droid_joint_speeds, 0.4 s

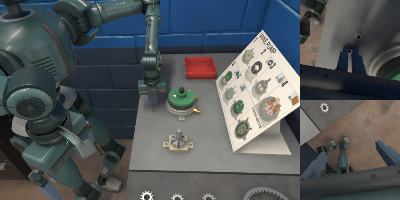R joints -25 128 31 116 -59 76 -139, 384 -287 245, 0 0 -100, 0 -100 0, 110. L joints 97 47 -123 120 80 -63 11, 367 190 15, 0 -1 -100, 89 46 0, 9. Torso joints 428. Base. Camera 639 -440 636, -31 69 -66, 93 37 -6

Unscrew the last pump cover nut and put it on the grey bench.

[0.01, -0.01, 0.00, 0.01, 0.00, 0.00, 0.00, 0.00, 0.02, 0.00, 0.01, 0.01, 0.01, -0.02, -0.01, 0.82, 0.000, 0.000, 0.000, 0.000]
